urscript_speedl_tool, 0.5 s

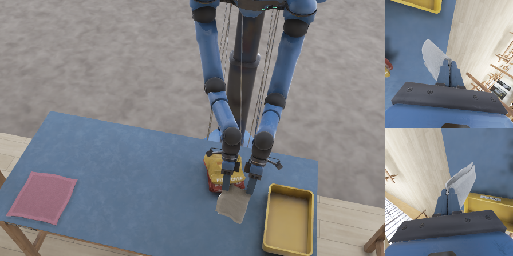R 159 1359 817, -8 82 -57, 20 57 80, 6. L 258 1349 794, -20 82 -54, -17 -57 -81, 7. Base. Camera 1691, 1 77 64, 100 -1 0

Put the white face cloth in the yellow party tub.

speedl(in_tool([0.000, 0.000, 0.000, 0.00, 0.00, 0.00]), a=5) # right
rq_move(244) # right
speedl(in_tool([0.000, 0.000, 0.000, 0.00, 0.00, 0.00]), a=5) # left
rq_move(242) # left
set_base([0.036, 0.286, -0.005])
